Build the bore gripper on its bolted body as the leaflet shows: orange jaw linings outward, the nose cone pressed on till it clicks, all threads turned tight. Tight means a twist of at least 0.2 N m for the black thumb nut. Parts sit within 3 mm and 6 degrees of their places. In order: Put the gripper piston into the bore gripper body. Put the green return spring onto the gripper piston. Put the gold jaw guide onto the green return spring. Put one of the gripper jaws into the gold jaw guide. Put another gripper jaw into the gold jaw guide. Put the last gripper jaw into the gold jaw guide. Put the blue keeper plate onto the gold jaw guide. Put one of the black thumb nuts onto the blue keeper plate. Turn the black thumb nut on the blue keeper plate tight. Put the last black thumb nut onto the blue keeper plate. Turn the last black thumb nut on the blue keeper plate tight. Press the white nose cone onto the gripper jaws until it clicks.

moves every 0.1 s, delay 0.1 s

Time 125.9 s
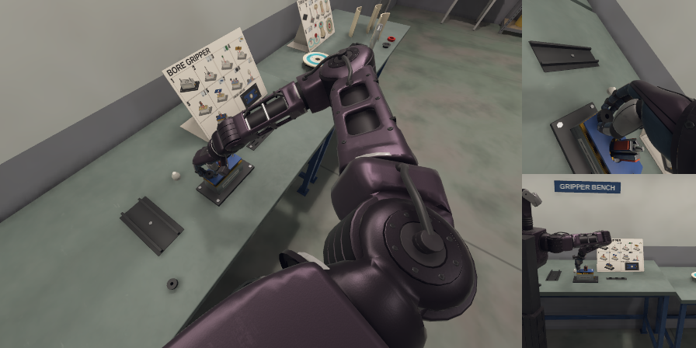C556 R460630339501600500404501527019t511522604i520553605m504554605r491536547l482535542e541555338

R499500500501557500500t503515496i498492498m500493498e476523500
R499500501497545498500t501507499i499497499m500497499
R499499501493525495500t499500500i500501500m500501500
R499499500493494494500t500498500i500503500m500503500
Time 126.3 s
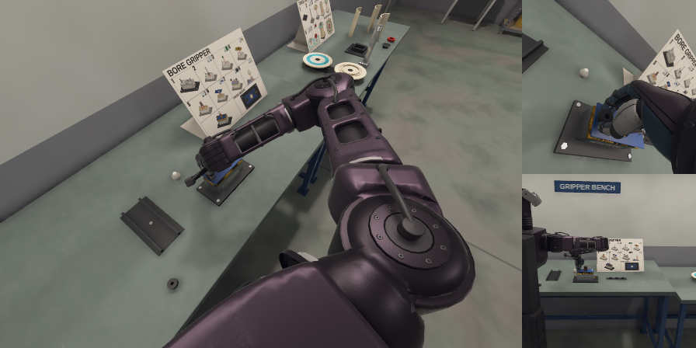C556 R460630340501600498446502584020t512521604i520553606m504554605r491536547l482535542e535564338

R499499499496465496500t500497500i500505500m500505500e514486501
R500499499499448499500
R500499497500444500500
R499499497500449500500t501500500i500502500r500499503l500499503e500476502
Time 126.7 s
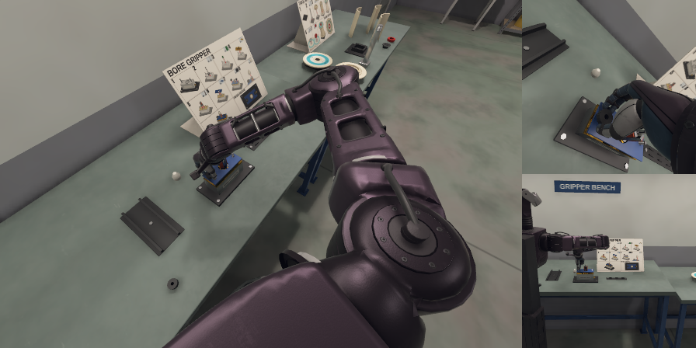C556 R460631340509599494420511559028t511518605i520558605m504558605r491536547l482535542e538560339

R499499498500456500500m500501500
R499498500500460500500t501501500m501501500r500499506l500498505
R499498499500460500500r500500503l500499503e496506500
R499499498500459501500r500500502e499525499
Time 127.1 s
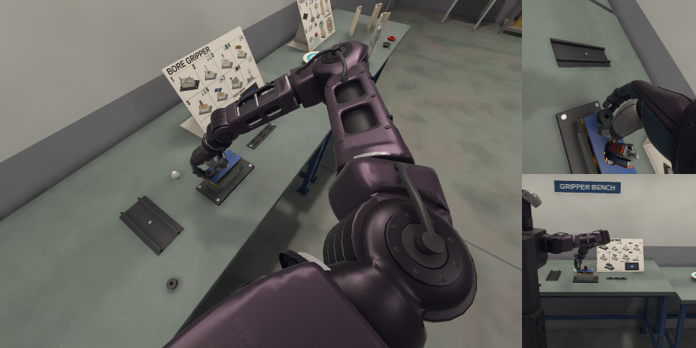C556 R460629339511599501401511497029t512518605i520560605m505560605r492535550l482533546e537551339

R500500497499457501500r500500502l501500501e496530498
R501501498500452500500l501500501
R500500498500448500500t500506500i500495500m500495500r500499503l501500502
R499499497500460500500i500494500l500500502
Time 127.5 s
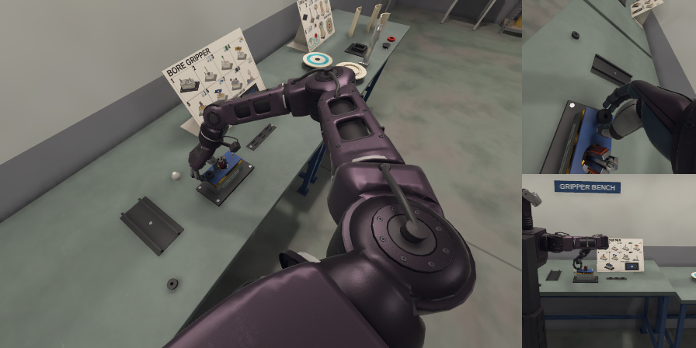C556 R460630339509599506421511439029t512518605i520560605m505560605r492534554l482533548e533562339

R500499498500481500500t500506500i500494500m500495500
R500500499501512500500t500501499i500494500m500495500
R499500499501539500500i500499500m500495500e524492501
R499500500501550500500t500509498i499497499m500498499
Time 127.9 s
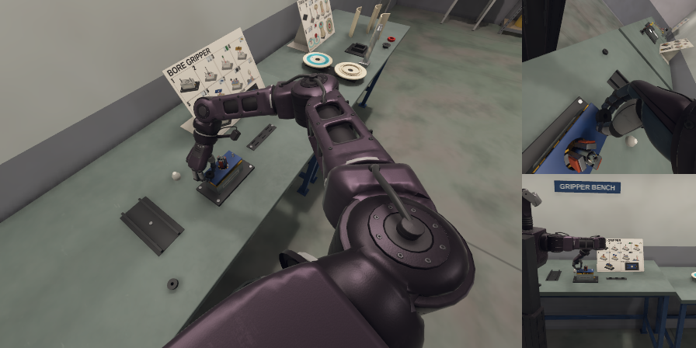C556 R460630339506599508441510420022t513520605i520554606m505555606r492534556l482533550e529564338

R499499501500549500500t502516497i499495498m500497498r500500498l501500498
R499499500500546500500t502520495i499492497m499494496
R499499500500544500500r500500497
R499499499500543500500t502517495m499493497l501500498
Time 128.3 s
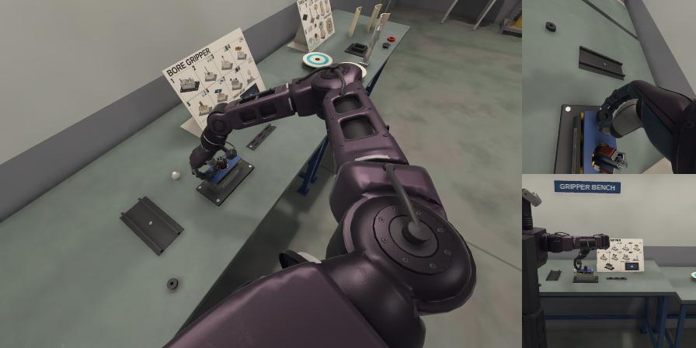C556 R460630339511599503403511477020t512522605i521554606m505555605r492534554l482533549e538559339

R499499499500545500500i498492498r500500498
R499499500501549501500t504517496r500500498l500500498
R500499501501553501500
R500499501501556501500t504517495r500500498l500500498
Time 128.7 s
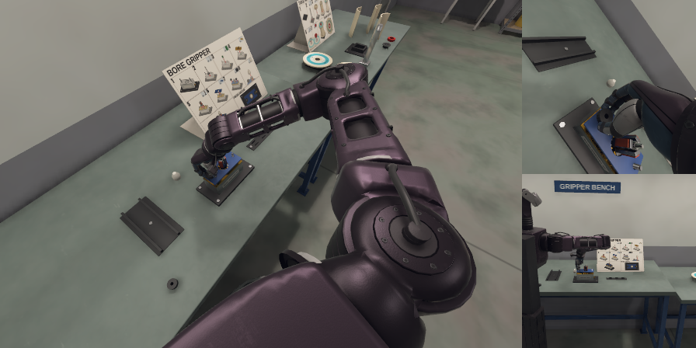C556 R460630339510599495409511541019t511522605i521554606m505554605r492533552l483533546e540561338

R499499500501545500500
R499499500501524500500i498491497r500500498l500501498
hold
hold
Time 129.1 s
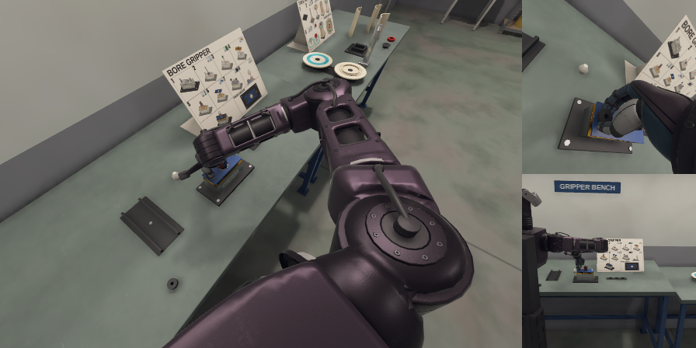C556 R460630340505600491449510585019t512522605i520554606m504554605r492533550l482533544e535567338

Rt504517495r500501499l500501499
R499499500500502499500t502509498i499496499m500497499e497496501
R499499500500506500500t499500500i500499500m500501500r500500501l500500501e494495501
R499499499500494500500t500498500i500502500m500502500r500499501l500499501
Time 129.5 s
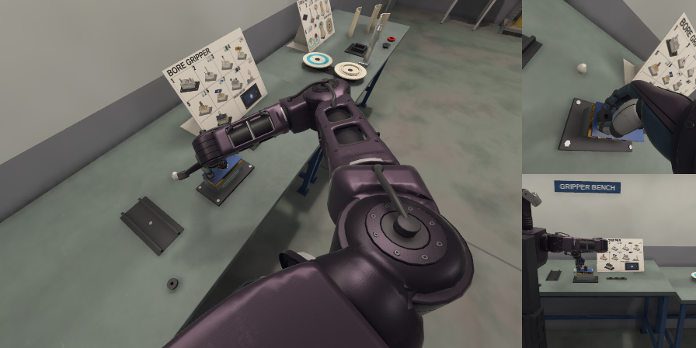C556 R460630340505600491450510586020t512522605i520554606m504554605r492534548l482535543e534567338

R499500498500469499500t500497500i500504500m500504500
R499500498500450499500t501497500i500505500m500505500e520483501
R500500498499445500500i500504500m500503500
R500499498499447500500i500503500r500500501l500500501
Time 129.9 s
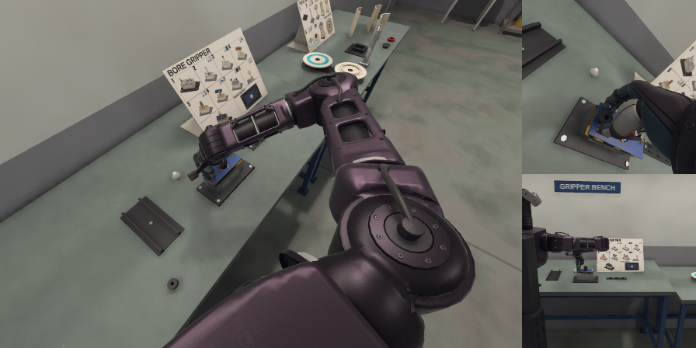C556 R460631339509599494423511563027t512518605i520557606m504558605r492533549l482534544e538563338

R500499498500453500500t500500499r500500502l501499503
R499499498500457500500t500501500r500501504
R499500498500459500500m501501501l500500503
R500500498500456500500t501501500r500501503l500500502
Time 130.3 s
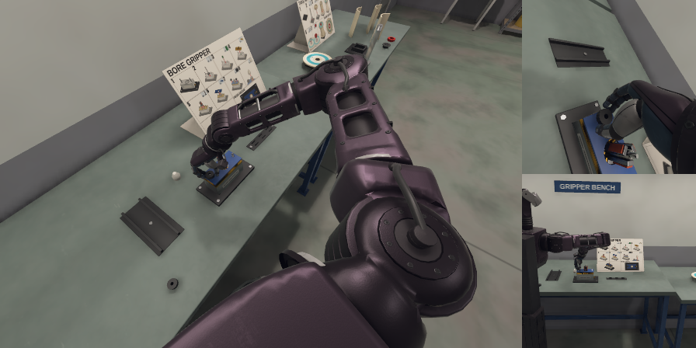C556 R460630339511599500401511498030t512517605i520560606m504559605r492533552l482533547e538556339

R500500498500454500500m501501500r500500502l500500502
R500499497499450500500
R500499497499449500500t500506500i500494500m500494500r500500501l500500501
R500499497500462501500m500495500l500500501
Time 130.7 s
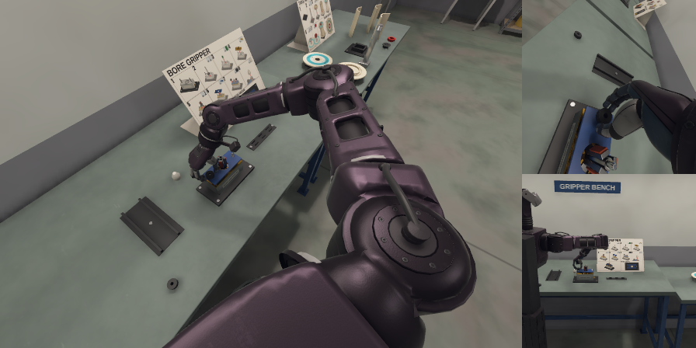C556 R460630339509599507423511437030t513518605i520560606m506560605r492534555l482533549e532561339

R500500498t500503500i500494500m500495500
R500500499501515500500t500500499i500494500m500494500
R499500500501541499500i500498499e523491501
R499500500500551500500t500503499i500497499m500499499
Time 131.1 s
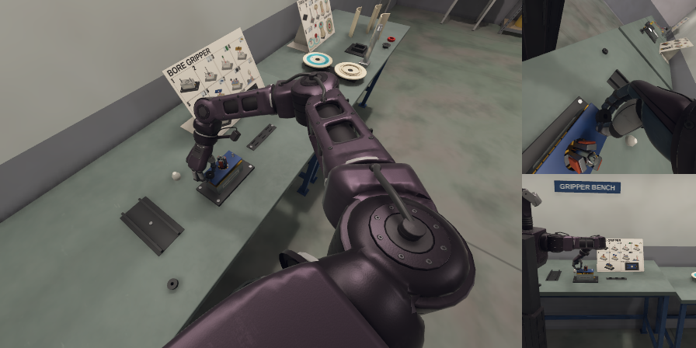C556 R460630339506599508440510421023t513519605i520554606m506554606r492534555l482533550e529564338

R500500501500550500500t501509498i499495498m499498498
R500500500500548500500t502515497i499493498m499495497r500500498l500500498
R500499500500544501500t503518496i498491498m499492497l501500498
R500499499500542501500r500500497
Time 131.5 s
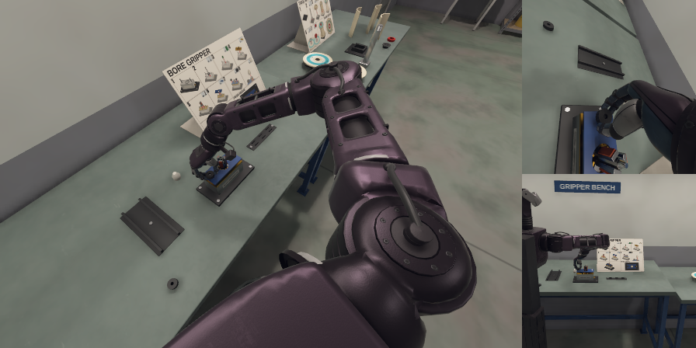C556 R460631339511599502403512479021t512521604i521554605m505554605r492534555l482533550e537558339

R500500499500544500500i498490497l501501498
R500500499500548500500r500500498
R500500499501552500500t504516496r500500498l500500498
R500500500501555500500e485515500
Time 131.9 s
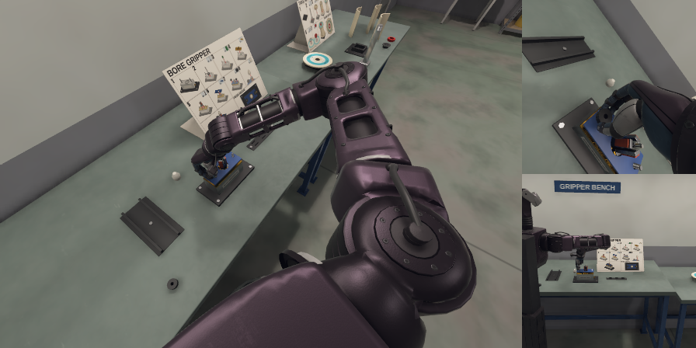C556 R460631339510599495410511541020t511521604i520554606m505553605r492534552l483534547e539560338

R500499499501547500500t502508499i499495499m500496499l500500499
R500499499501529500500t500501500i500501500m500501500r500500501l500500501e484504500
R499500498500501500500t500498500i500503500m500503500
R499500498500470499500t501497500i500505500m500504500e513489501
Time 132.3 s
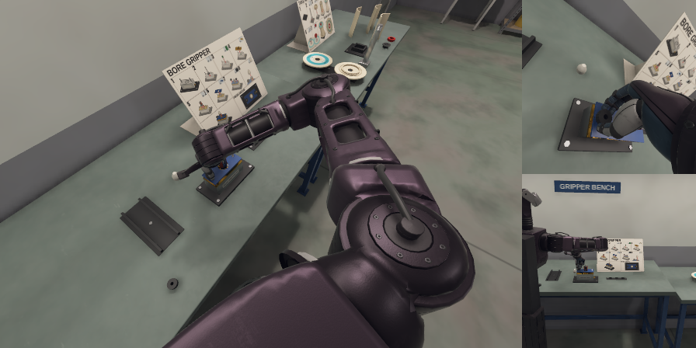C556 R460630340505599491452510587021t511520605i520554606m505554605r492534551l482533546e533565338

R499500497500451499500t501496500i500505500m500504500
R500499498500444500500t500498500i500505500m500504500
R500499498500447500500t501501500r500500502l500500501e505481501
R499499498500453500500i500501500
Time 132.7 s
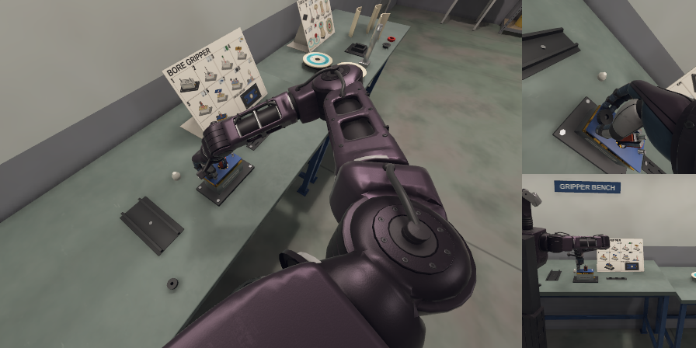C556 R460631339510599495412511546030t511516605i520559606m505559605r492534552l482533547e539560339

R498499499500458500500l500500501
R499499499500460500500m501500500r499500502l500500501
R500499499500459501500l500500501e498519499
R500499497499456501500l500500501
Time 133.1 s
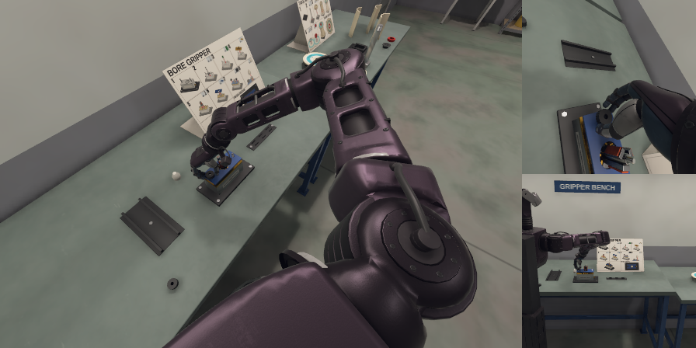C556 R460631339511599502402511485030t512518605i520561606m505560605r492534554l482533548e537555339

R501500497500452500500r500500501l500500501
R500499497500447500500t500505500i500495500m500496500l500500501
R500499497500458500500t500506500i500493500m500495500
R500499498500478500500t500506500i500493500m500495500
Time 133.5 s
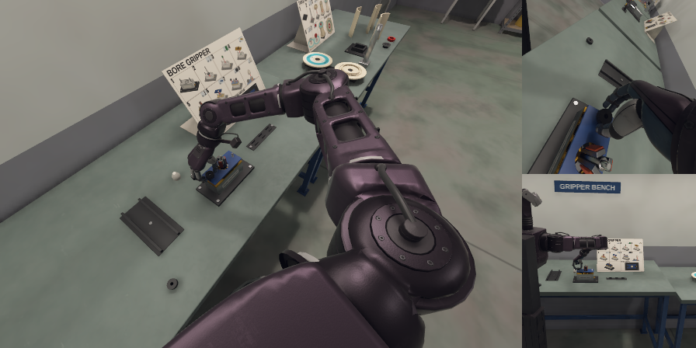C556 R460630339507599508434511426028t512519605i520559606m506559605r491534555l482533549e530563339

R500500499501509500500t500501499i500493499m500495500
R499500499501538499500i500498499m500497500e522492501
R499500500501551500500t500509498i499496499m500498499
R499500501500551500500t502516497i499495499m499496498r500500498l501500498
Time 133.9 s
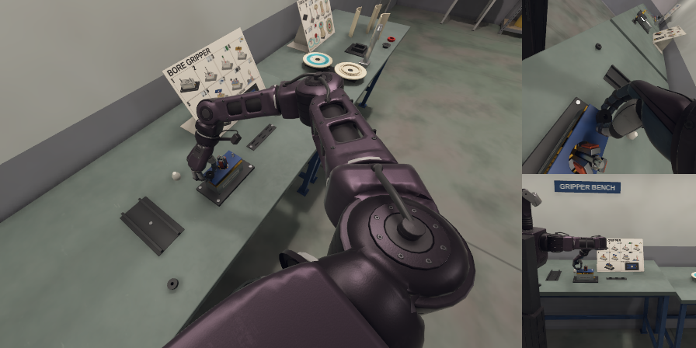C556 R460631339508599508430511430022t512519605i521553606m506554606r492534556l482533550e532563339

R499500501500547501500t502520495i498492498m499493497
R499499500500544501500t502518495i498491497r500500497
R499499500500542500500l501500498
R499500500500544500500m500493497r500500498
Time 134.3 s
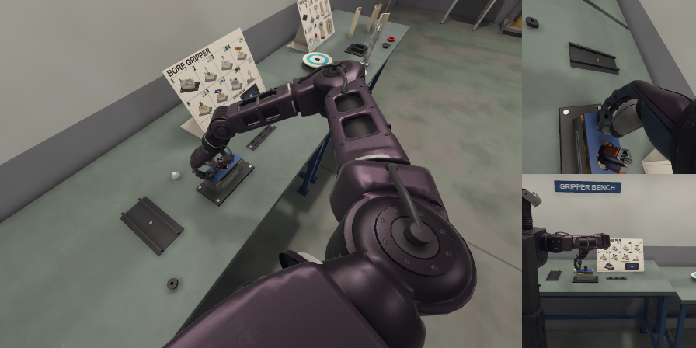C556 R460631339511599501401511491019t512522605i520554606m505554605r492534553l482533548e539558339

R499500500500547500500t503517495r500500498l500500498
R500499501500551501500
R500500501501555500500r500500498l500500498e486514500
R500499500501549500500
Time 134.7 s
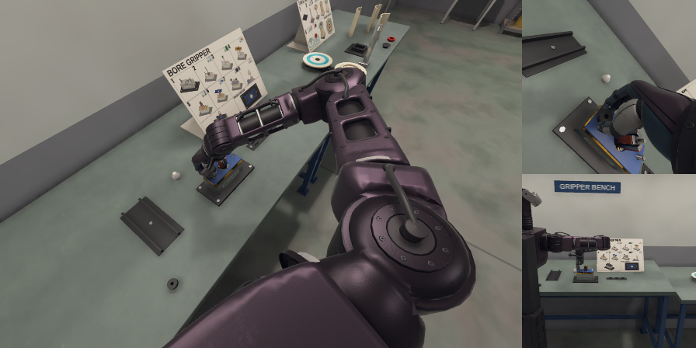C556 R460631339509599494417511555019t512522605i520554606m505554605r492533551l482533546e539563338

R499499500501528500500r500500498l500501498
hold
R500499500500501500500
Rr500501499l500501499
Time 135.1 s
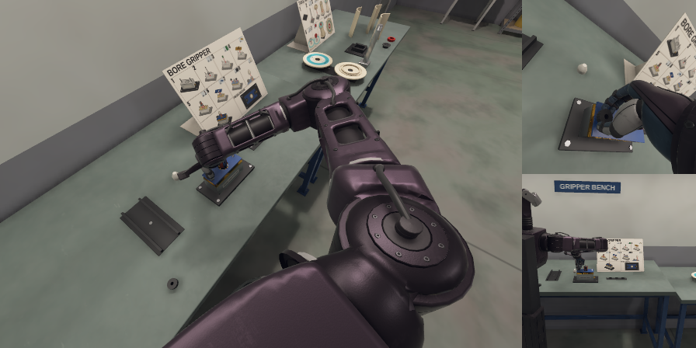C556 R460630340505599491449510585019t512522605i520553605m505554605r492533549l482534544e534566338

hold
R499499499500502500500t502510498i499495499m500496499
R499499499500505500500t500502500i500499500m500499500r500499500l500499500
R499499499500498499500t500498500i500502500m500502500r500499501e499494501
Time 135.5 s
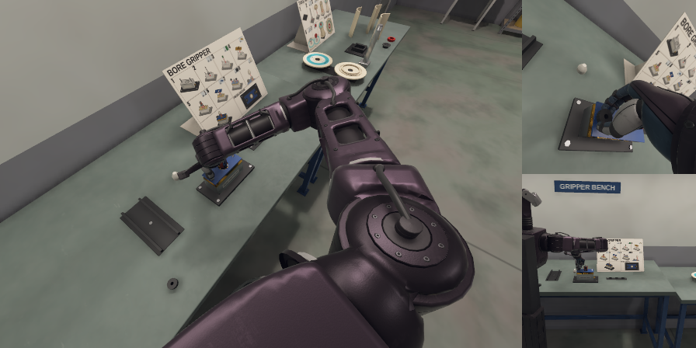C556 R460630340505599491450510586020t513522605i520553606m505554605r492534548l482535543e534566338

R499500499500474499500t500497500i500504500m500504500e510488501
R499500498500453500500t501496500i500505500m500505500
R500500497500445500500
R500499497500446500500t500499500i500503500r500500501l500500501
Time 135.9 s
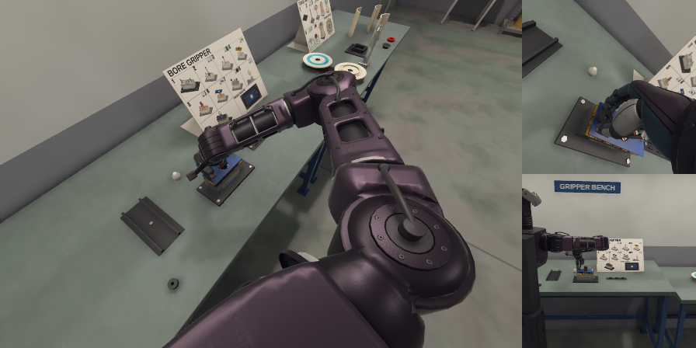C556 R460631340508599493425511566027t513518605i520557606m505558606r492533549l482534543e537563338

R499499498499451500500t500501500r500500502l501499503e499480502
R499499499499456501500r500501504l500501504
R499499499500458501500l501499504
R499499499500458501500r500500502
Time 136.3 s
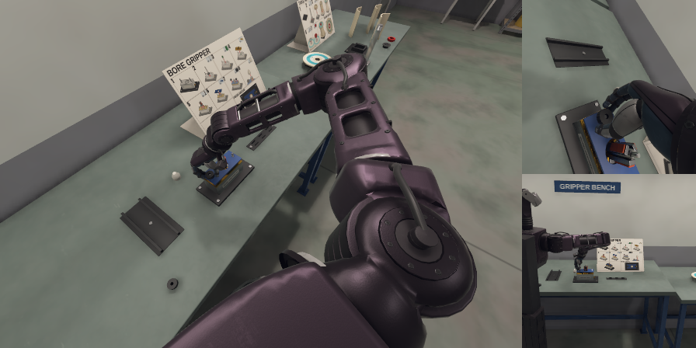C556 R460631339511599500401511501030t513517605i520560606m505560606r492533551l482533546e538556339

R499499497500457500500r500500502l501499502e491522499
R500500497500453500500
R501500497500448500500t500504500i500496500m500497500r500500502l500500502
R500499497500457501500t500507500i500493500m500494500
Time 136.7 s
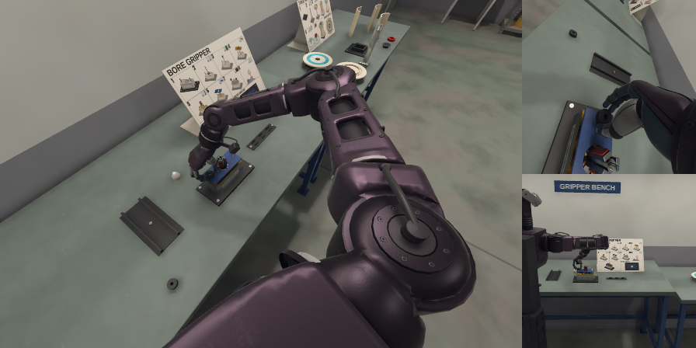C556 R460630339509599506420511442030t513518605i520560606m505560606r492534554l483533549e534562339

R500499498500476500500i500493500
R500500499501506499500t500501499i500493499m500494499
R499500499501535499500t499501499i500497499m500494499e520492501
R499500500500549500500t499506499i499496499m500499500
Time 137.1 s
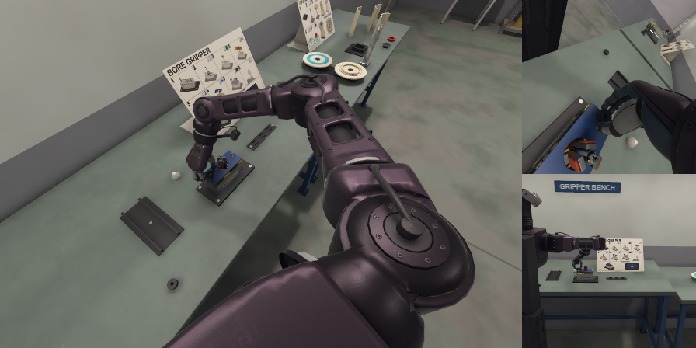C556 R460630339506599508443510418022t513520605i521554606m505554606r492534555l482533550e529565338

R499500501500550501500t501513498i499495499m500498499r500500499l500500499
R500500501501547501500t503518496i498492498m500495498r500500497l500500498
R500499500500544500500t503520494i498490497m500493496
R499500499500543500500t503518495m500492497l501500498
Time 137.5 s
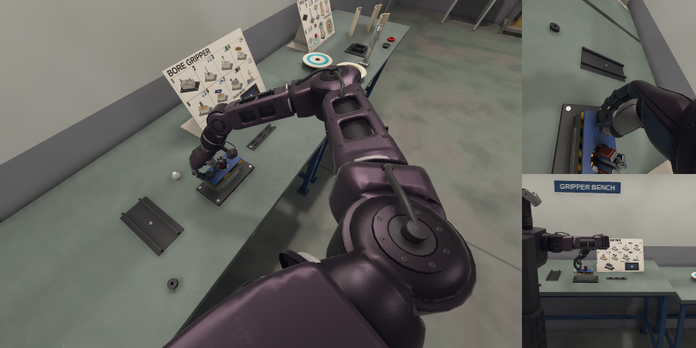C556 R460631339510599503404511474020t512521605i521554606m505554606r492534554l482533549e538560339

R499500499500545500500r500500498l501501498
R500500500500548500500r500500498
R500500500500552501500
R500500500500556500500t504518495r500500498l500500498
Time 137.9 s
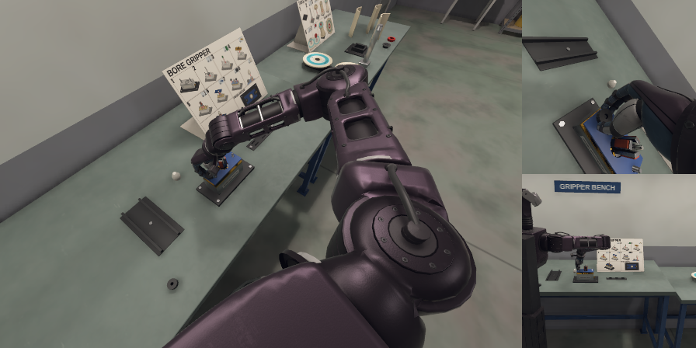C556 R460631339510599496408511538020t512522605i520554606m505554605r492534551l483533547e540561338

R500499500501551500500t502511497i499494498m500495498r500500499l500500499e481513500
R500499500501534500500t500502500i500499500m500499500r500500501l500500501
R499500499500507500500t500499500i500502500m500502500r500500501l500500501e494496501
R499500498500476499500t500497500i500504500m500504500
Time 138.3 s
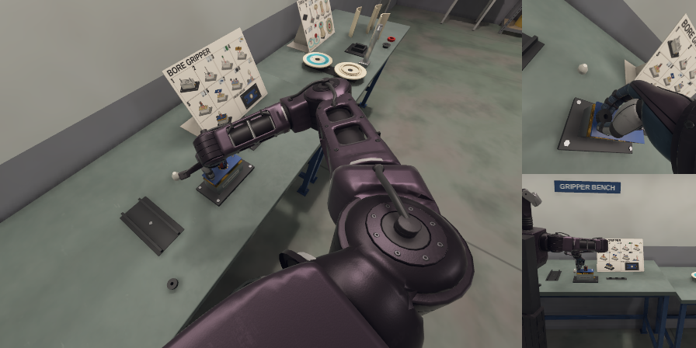C556 R460631340505600491451510586021t511520605i521554606m506554606r492534550l483533546e534567338

R499500498500453499500t501496500i500508500m500506500r500500501l500500501
R500500497500446499500t501497500i500506500m500505500r500500502
R500499498500446500500t501500500i499503500r499500503l500499502e509482501
R499499498500451500500t501501499l500499502
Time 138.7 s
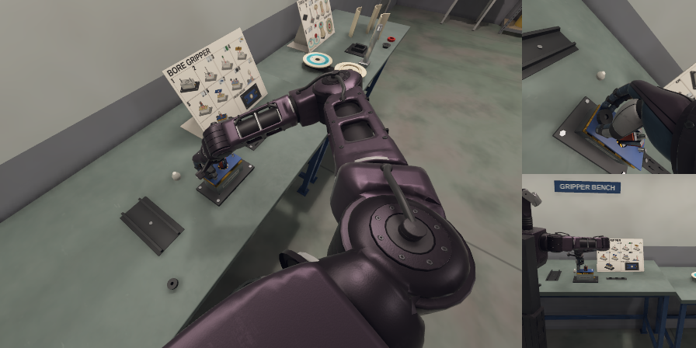C556 R460631339510599495414511549031t512517605i521561606m506560606r492534552l482533547e539562338

R498499499500456501500t500502499i500499499r500500502
R499499499500458500500l500500501
R500499499500458500500m500499500r500500501l500500501
R500499498500456500500
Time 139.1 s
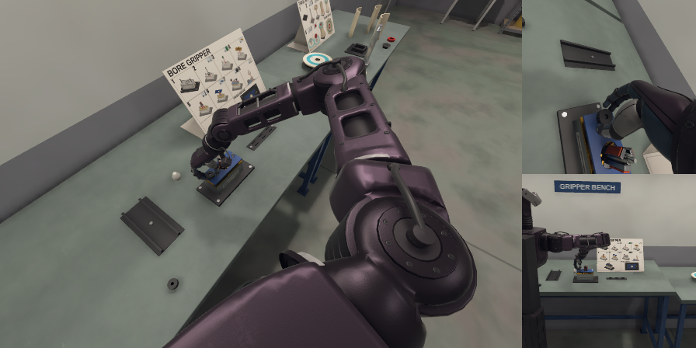C556 R460631339511599502402511486030t512518604i520560605m506561606r492533555l482532549e538557339

R500500497499451500500
R500500497499447500500t500503500i500498500m500496499
R500499497500458501500t500504500i500496500m500494499
R500499498500478500500t500504500m500495500
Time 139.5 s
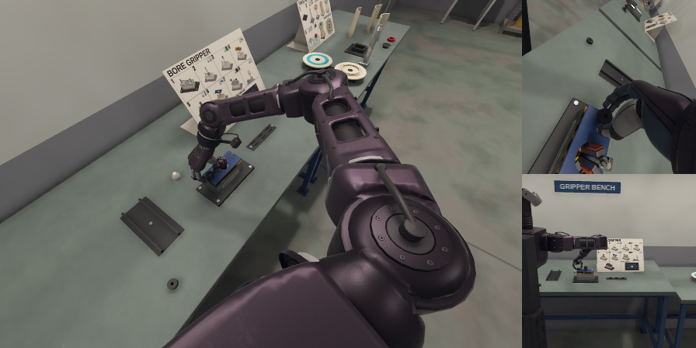C556 R460631339507599508434511426028t512519604i520560605m506559605r492533555l482532550e530563339

R500500499501509499500t500499500i500496500m500496500
R499500499501538499500i500496500m500501500e523492501
R500499499501551500500i500496500
R500499500500551501500t500502500i499500500m500499500
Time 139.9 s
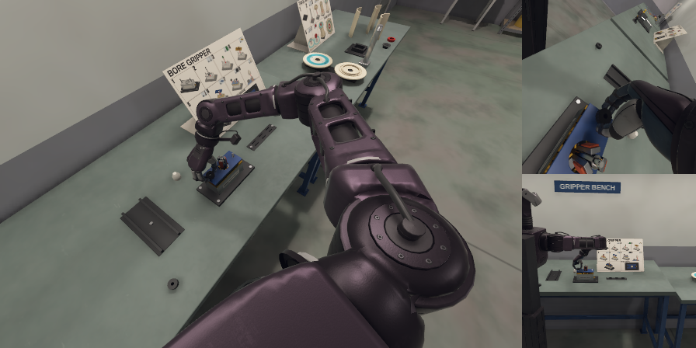C556 R460631339508599508430511430024t512519605i521555605m506555605r492533555l482532550e531563339

R499499501500547501500t501508499i499498499m500496499
R499500500500544501500t501513497i498495498m499493498r500500498l501500498
R499500499500542500500t501515496i499493498m499492497
R500499499500543500500t502514496r500500497
